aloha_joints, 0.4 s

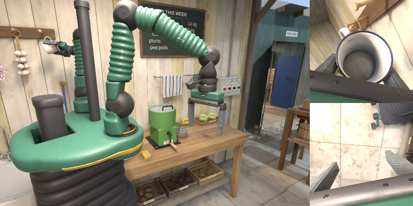R joints 46 2 -1 121 0 57 -47, 284 -433 1400, 0 0 -100, 0 100 0, 110. L joints 31 6 -40 103 78 -69 70, 10 714 1775, -72 67 14, 44 61 -66, 81. Torso joints 992. Base. Camera -230 -722 1643, 65 72 -25, 74 -67 -2
[0.534, 0.103, -0.701, 1.795, 1.358, -1.211, 1.230, 0.74, 0.801, 0.038, -0.014, 2.108, 0.001, 0.997, -0.816, 1.00, 0.992, 0.000, 0.000, 0.000]

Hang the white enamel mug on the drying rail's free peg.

[0.643, 0.096, -0.774, 1.636, 1.270, -0.909, 1.135, 0.64, 0.801, 0.039, -0.014, 2.108, 0.000, 0.997, -0.815, 1.00, 0.992, 0.000, 0.000, -0.001]
